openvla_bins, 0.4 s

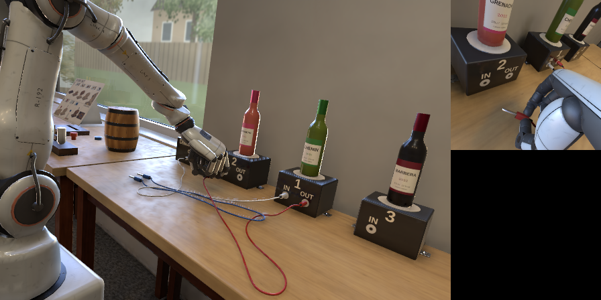R -59 97 979, -9 91 41, 98 16 -13, 0, tips 24 54 154, 26 80 156, 9 64 89, -15 61 79, -31 59 72. Base. Camera 348, 13 -97 -21

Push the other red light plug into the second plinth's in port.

121 124 135 120 183 139 0 128 128 128 128 128 128 128 128 128 128 128 128 128 128 128 128 128 128
